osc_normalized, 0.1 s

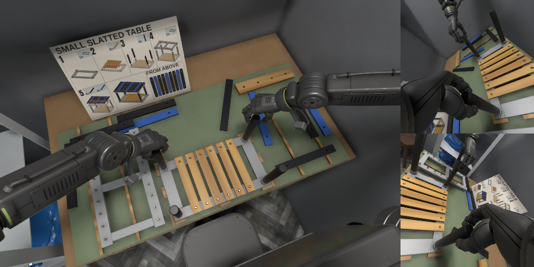R 443 -181 201, 0 -1 -100, 54 84 -1, 27, tips 14 19 105, 21 59 106, 5 59 106, -8 35 49, -19 35 44. L 445 140 200, 0 1 -100, -33 94 1, 26, tips 13 -20 104, 20 -58 105, 5 -59 105, -9 -35 52, -19 -34 47. Base. Camera 211 103 847, 35 -15 -92, -35 -94 2

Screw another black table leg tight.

[-0.002, -0.005, 0.000, 0.005, -0.001, 0.178, 0.34, 0.000, 0.000, 0.000, -0.006, 0.006, 0.000, 0.000, 0.000, 0.000, 0.000, 0.000, 0.000, 0.003, -0.006, 0.008, -0.003, -0.006, 0.000, 0.001, 0.006, 0.171, 0.35, 0.000, 0.000, 0.000, 0.000, 0.000, 0.000, 0.000, 0.000, 0.000, 0.001, 0.003, 0.007, 0.000, 0.000, 0.000, 0.000, 0.000, 0.000]
